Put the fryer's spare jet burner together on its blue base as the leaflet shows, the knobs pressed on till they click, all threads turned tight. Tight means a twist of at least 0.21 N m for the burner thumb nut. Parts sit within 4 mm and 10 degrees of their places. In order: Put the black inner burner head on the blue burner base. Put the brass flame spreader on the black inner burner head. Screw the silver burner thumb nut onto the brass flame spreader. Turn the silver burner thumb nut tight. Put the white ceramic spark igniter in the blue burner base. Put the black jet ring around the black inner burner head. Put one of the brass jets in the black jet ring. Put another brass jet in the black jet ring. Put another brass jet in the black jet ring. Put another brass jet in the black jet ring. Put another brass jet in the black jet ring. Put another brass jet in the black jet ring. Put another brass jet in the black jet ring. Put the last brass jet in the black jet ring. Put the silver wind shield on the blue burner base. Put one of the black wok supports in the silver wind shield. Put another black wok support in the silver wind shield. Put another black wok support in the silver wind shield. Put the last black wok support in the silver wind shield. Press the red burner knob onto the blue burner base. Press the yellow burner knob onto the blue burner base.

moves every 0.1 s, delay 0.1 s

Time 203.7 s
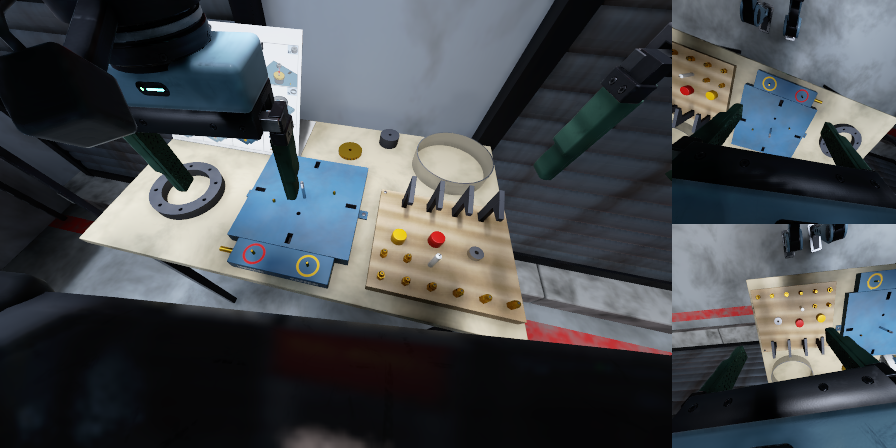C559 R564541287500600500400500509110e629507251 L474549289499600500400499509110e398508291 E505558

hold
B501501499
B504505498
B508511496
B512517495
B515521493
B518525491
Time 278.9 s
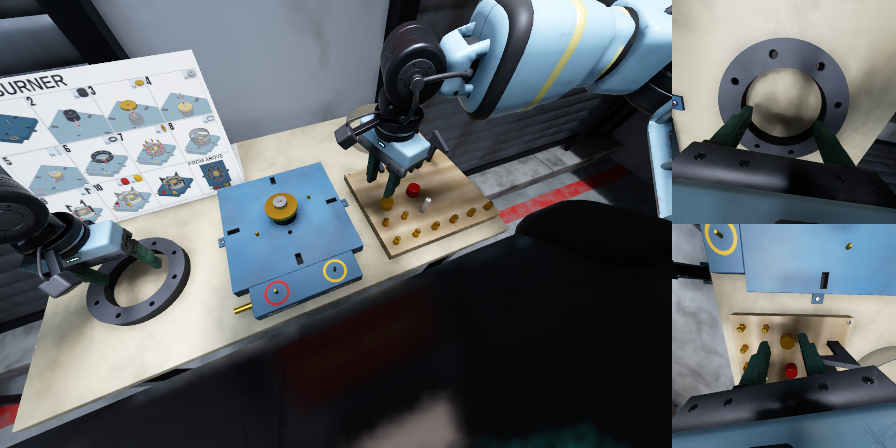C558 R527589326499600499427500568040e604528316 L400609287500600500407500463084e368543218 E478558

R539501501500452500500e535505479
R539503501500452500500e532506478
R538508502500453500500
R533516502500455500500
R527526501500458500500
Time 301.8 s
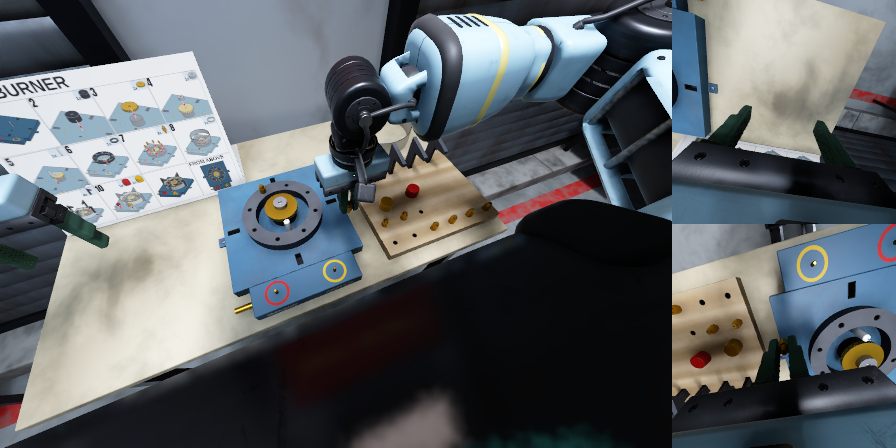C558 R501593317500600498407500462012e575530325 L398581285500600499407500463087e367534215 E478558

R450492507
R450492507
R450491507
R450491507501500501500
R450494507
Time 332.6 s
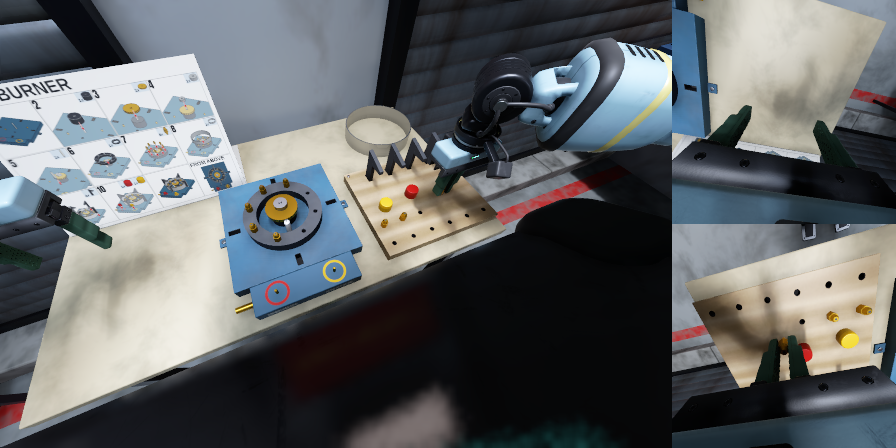C558 R553599333500600499407500462012e624539302 L398582285500600500407500463087e367534215 E478558

R446500503
R446500503e456495533
R446500504e453495530
R447499504e452496526
R446499504
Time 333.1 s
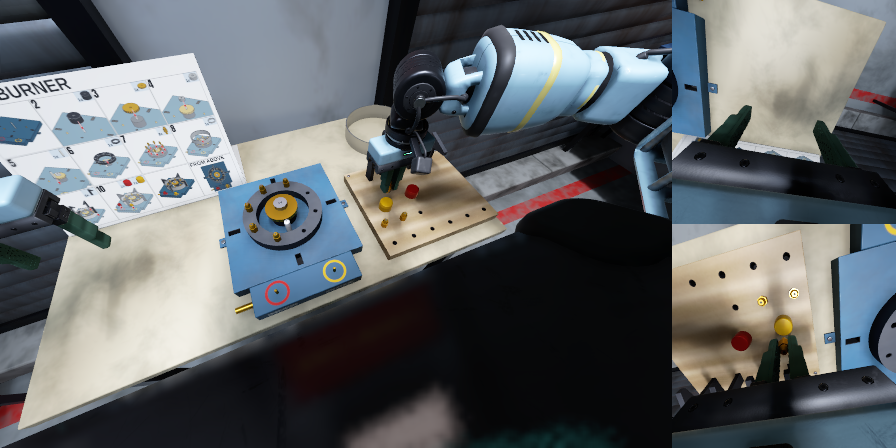C558 R524599334500600499407500462012e600536319 L398582285500600500407500463087e367534215 E478558

R446500504
R446500503
R447500503
R447500504
R450501504
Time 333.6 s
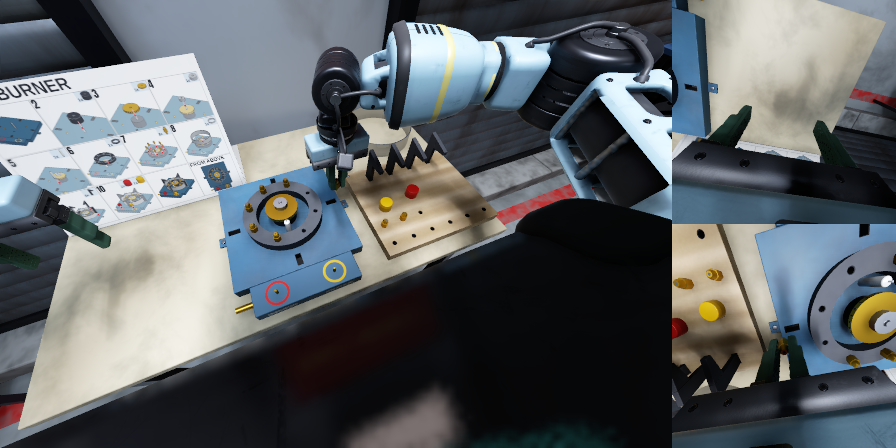C558 R495599336500600499407499462012e571537327 L398582285500600500407500463087e367534215 E478558

R462506502e462501501
R476510501
R490508501
hold
R501499501
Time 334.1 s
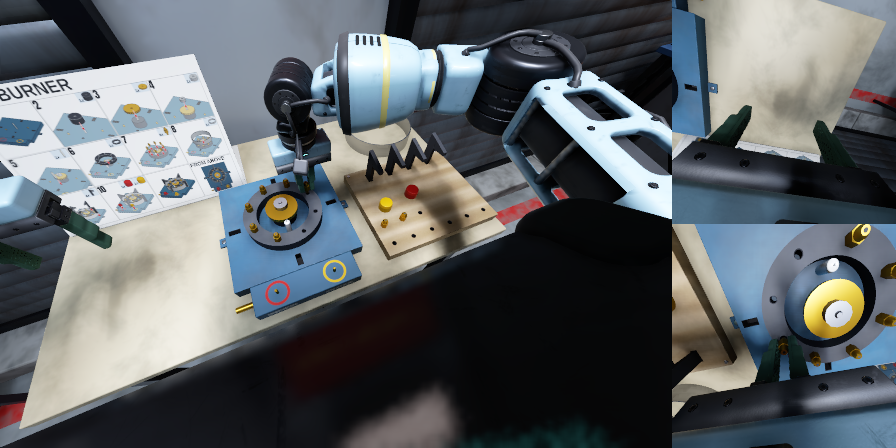C558 R483603337500600499407499462012e559539327 L398582285500600500407500463087e367535215 E478558

hold
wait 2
R500500500
R500501500
R500503499
R500504499500500499500
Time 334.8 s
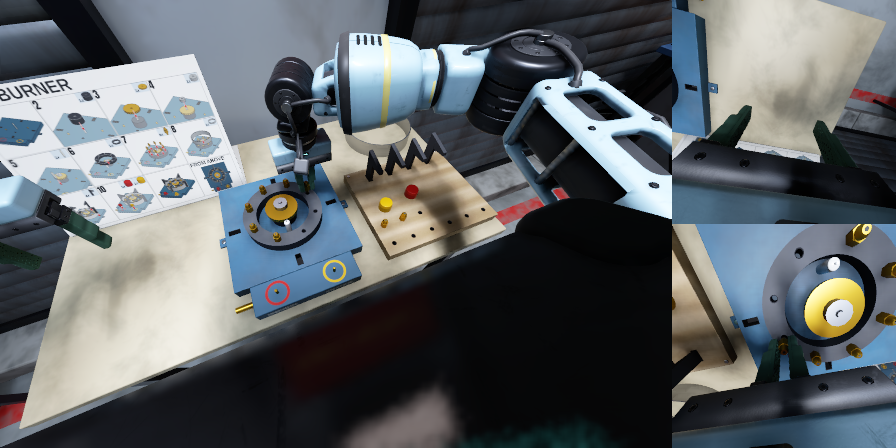C558 R483603337499600499407499462012e560539327 L398582285500600500407500463087e367535215 E478558

R500505500
R500506500
R500506500
R500506500
R500505500
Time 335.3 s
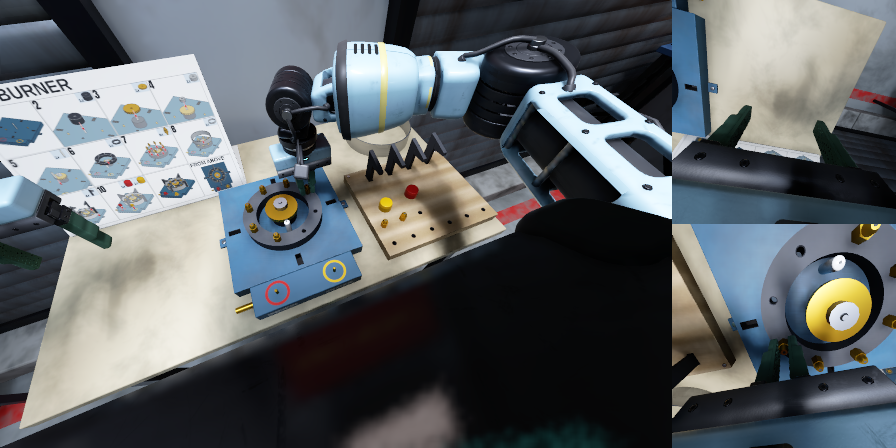C558 R483606337500600499407500462012e559541327 L398582285500600500407500463087e367535215 E478558

R500503500
hold
hold
R500501500500500500513
hold
hold
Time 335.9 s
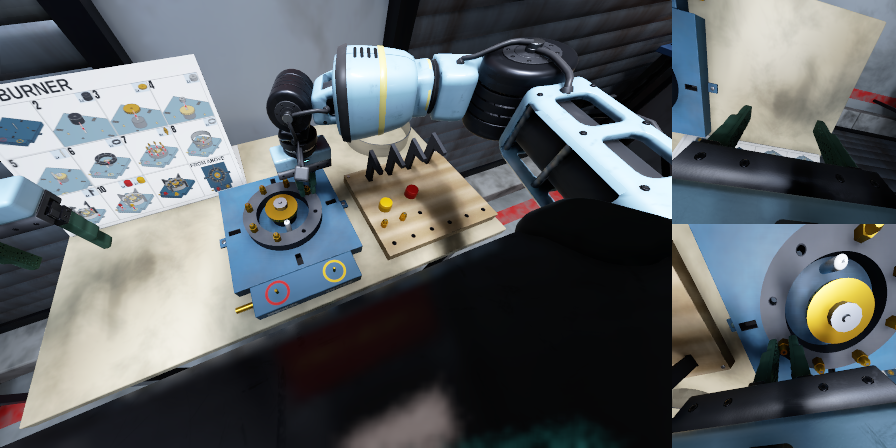C558 R483607337500600499407500462025e559541327 L398582285500600500407500463087e367535215 E478558

hold
R500495500
R501481500
R505468498
R514461494
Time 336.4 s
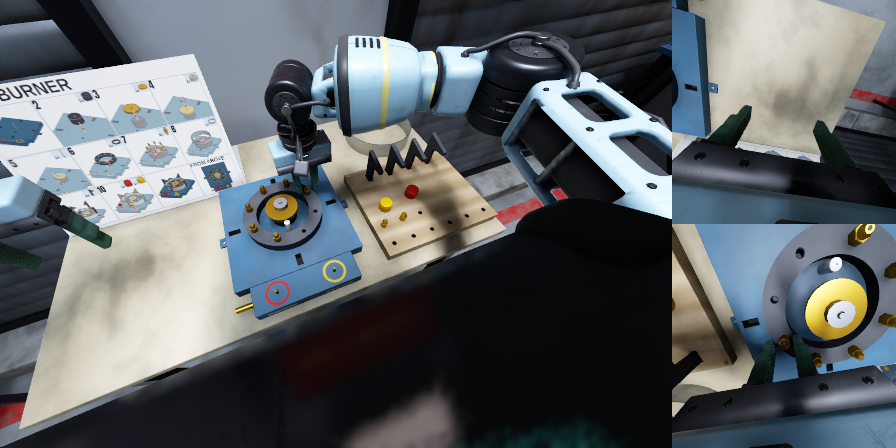C558 R484599336500600499407500462025e560537327 L398582285500600500407500463087e367534215 E478558

R526464489
R537476485
R544489482
R547497481e548494492
R548500480e549496489
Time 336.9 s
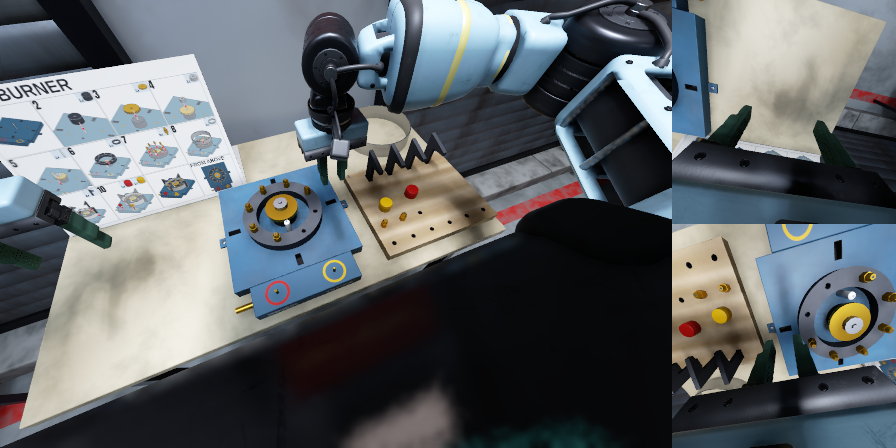C558 R503589329500600500407500462025e581532325 L398582286500600500407500463087e367535215 E478558

R548502480
R546508481
R540518484
R532532487
R519542493
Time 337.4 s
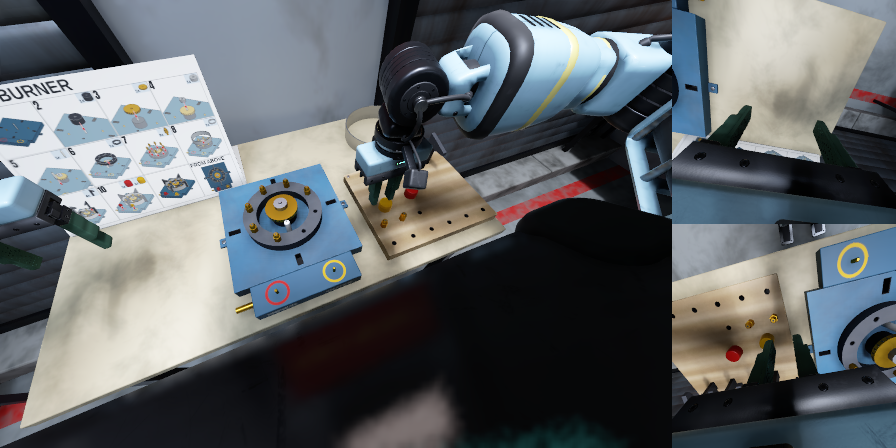C558 R526596320500600499407500462025e603536317 L398582286500600500407500463087e367535215 E478558

R508546497
R502540499
R501528500e498509501
R500514501
hold
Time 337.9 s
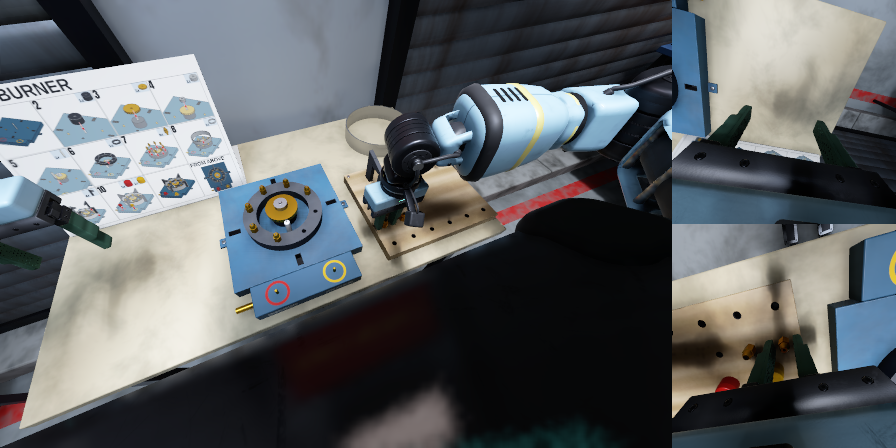C558 R528613319500600499407500462025e604543317 L398582285500600500407500463087e367535215 E478558

hold
hold
R500500500500500500474
hold
hold
hold
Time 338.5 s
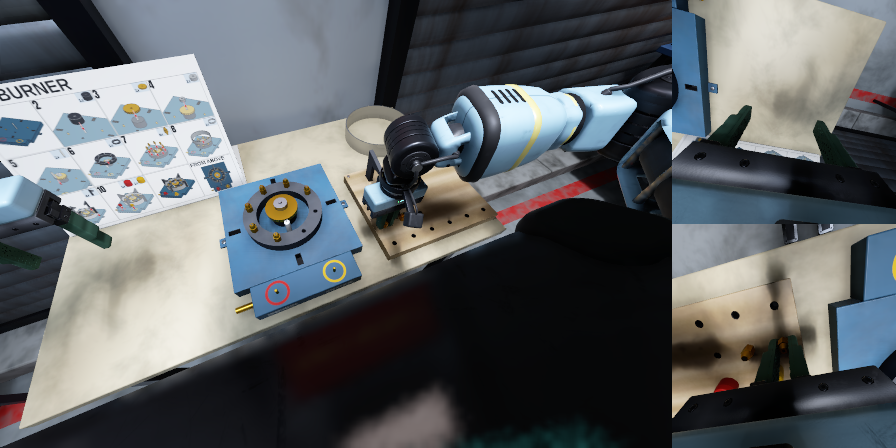C558 R528613319500600499407500462012e604543317 L398582285500600500407500463087e367534215 E478558

R500495499
R499482499
R492471498
R477472496
R463480494
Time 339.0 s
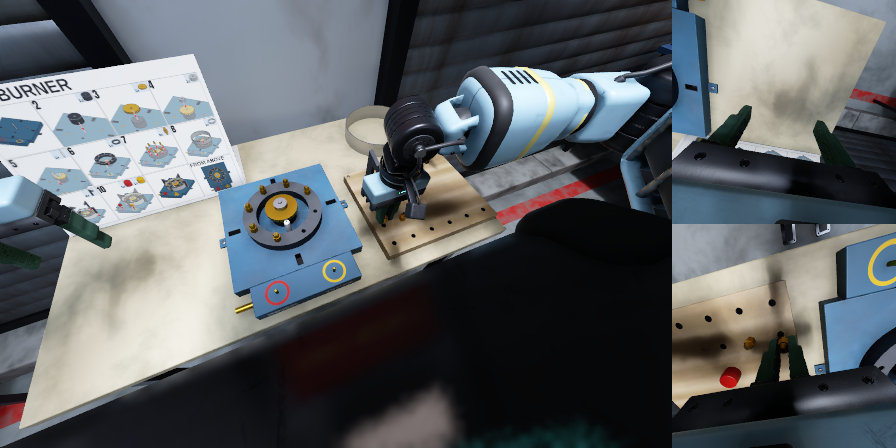C558 R524604318500600499407500462012e601540319 L398582285500600500407500463087e367535215 E478558

R454489493e454492518
R451495492e449494516
R450497492e448497513
R451498491e451500510
R451497492e452499506
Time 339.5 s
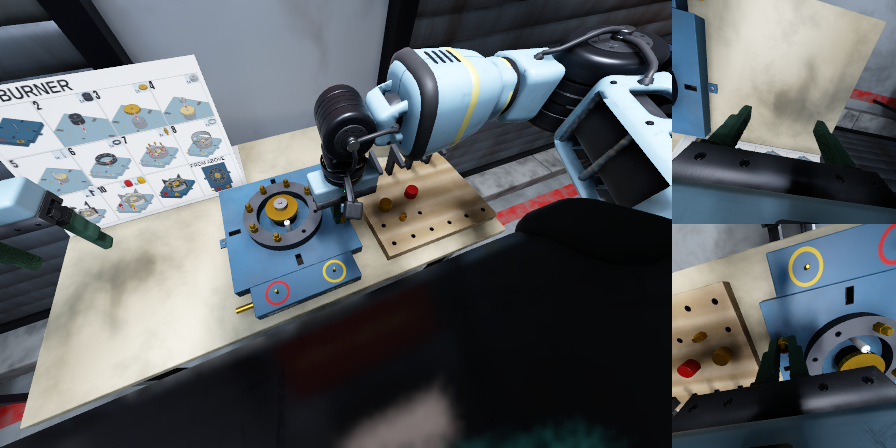C558 R501601314501600499407500462012e579537326 L398582285500600499407500463087e367534215 E478558

R455499493501500501500
R466504495
R480510496
R491507499
R498502500
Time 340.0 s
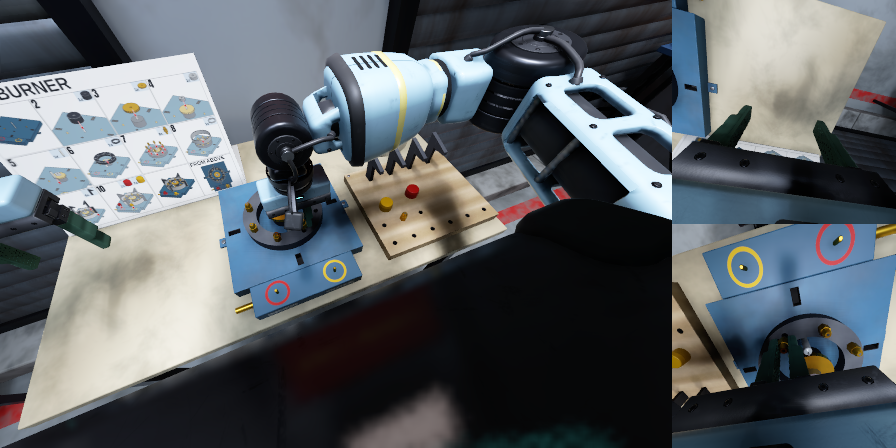C558 R482602310500600500407500462012e558538327 L398582285500600500407500463087e367534215 E478558

hold
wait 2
R501501499
R501502499499500500500
R500504500
R500505500
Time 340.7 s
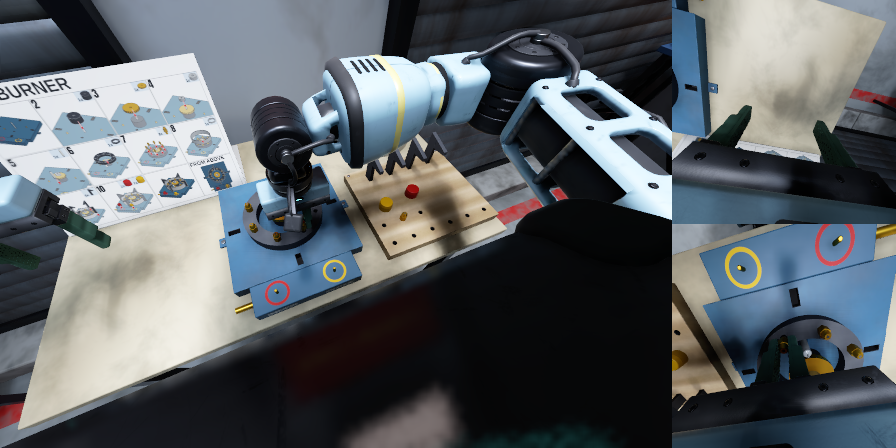C558 R483603310500600499407499462012e558539327 L398582285500600500407500463087e367534215 E478558

R500505500
R500505500
R500506500
R500506500
hold
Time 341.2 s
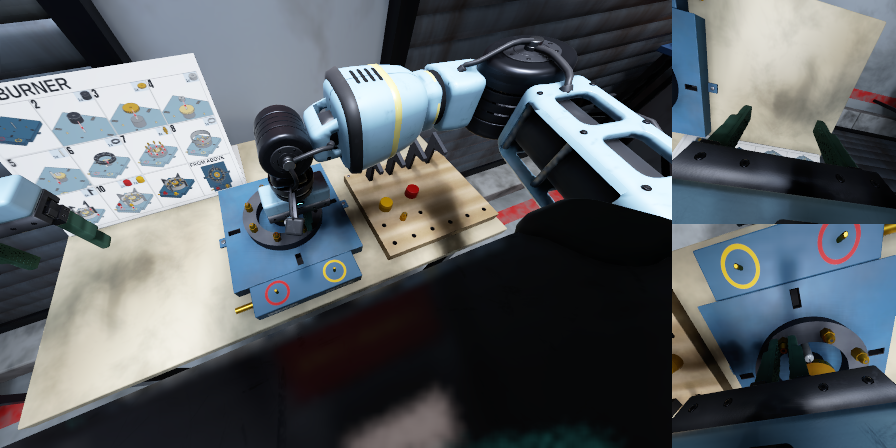C558 R483606310500600499407499462012e558541327 L398582285500600500407500463087e367534215 E478558

hold
R500501500500500500513
hold
hold
hold
R500498500
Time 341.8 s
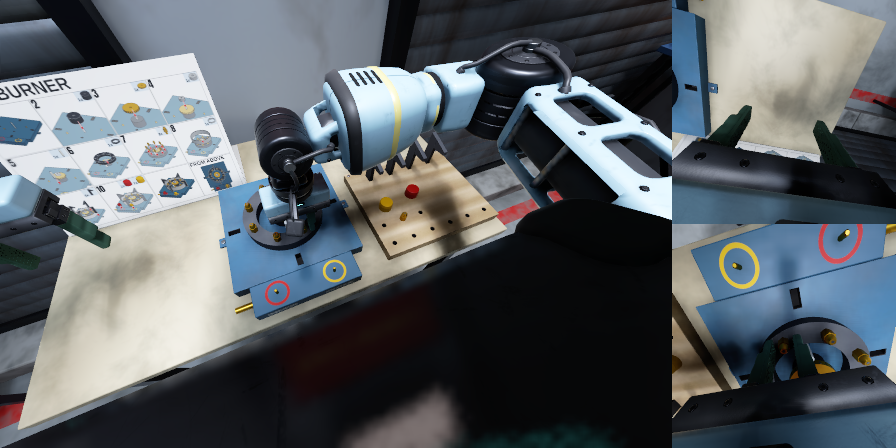C558 R483606310500600499407499462025e558541327 L398582285500600500407500463087e367534215 E478558

R500485500
R502470500
R511463502
R523464505
R536476508e537484498
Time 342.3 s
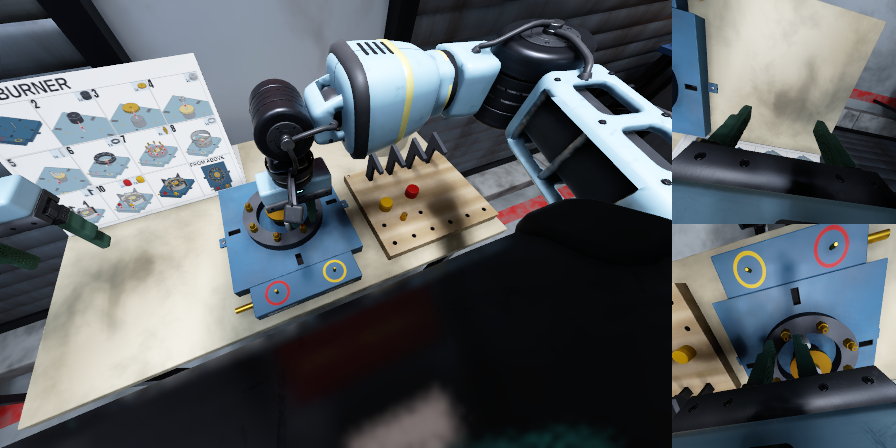C558 R486594311500600499407499462025e564534327 L398582285500600500407500463087e367534215 E478558

R545490509
R549498510
R549500511
R549500511
R549501510
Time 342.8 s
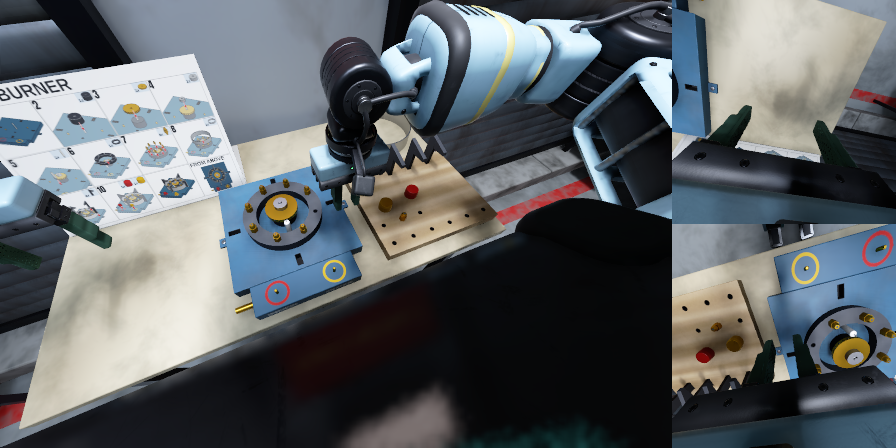C558 R510589317499600499407499462025e591534322 L398582285500600500407500463087e367534215 E478558

R549502510e549501479
R548505510
R543515509
R536528507
R523537506
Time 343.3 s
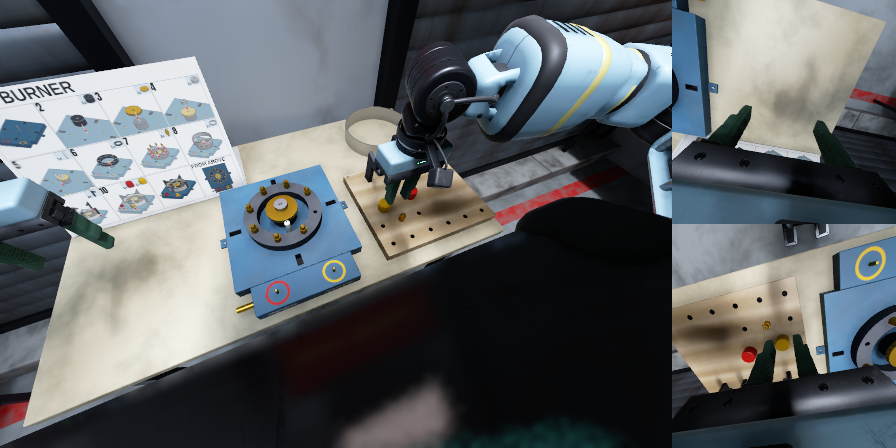C558 R535595322499600499407499462025e614539311 L398583286500600500407500463087e367535216 E478558

R511543503
R504539502
R501530501
R500516500
hold
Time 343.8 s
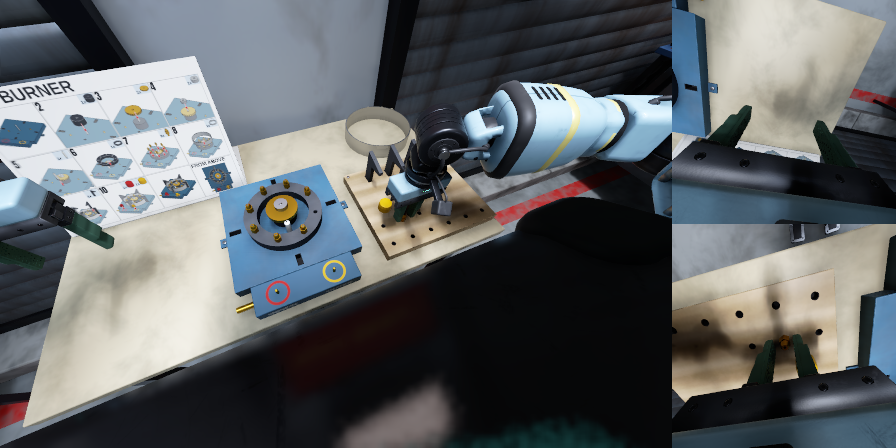C558 R540614323500600499407499462025e615545310 L398583286500600500407500463087e367535216 E478558

hold
hold
hold
hold
R500500500500500500474
hold
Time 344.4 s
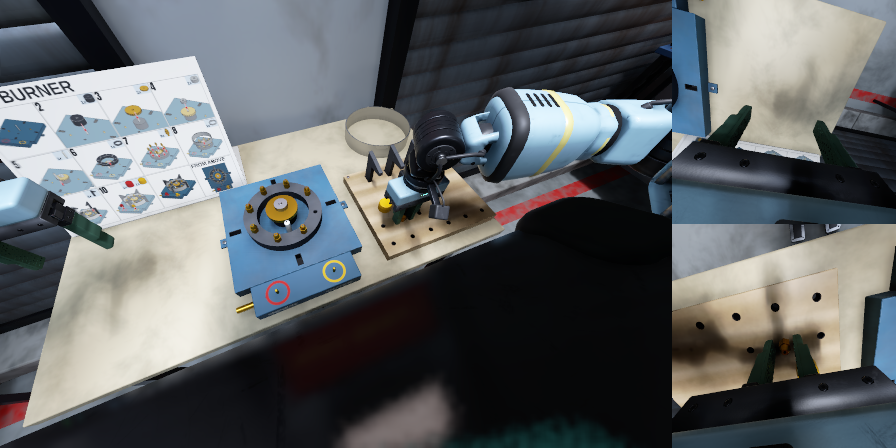C558 R540615323500600499407499462017e615545310 L398583286500600500407500463087e367535216 E478558

hold
hold
R499491500
R498474500
R487466500
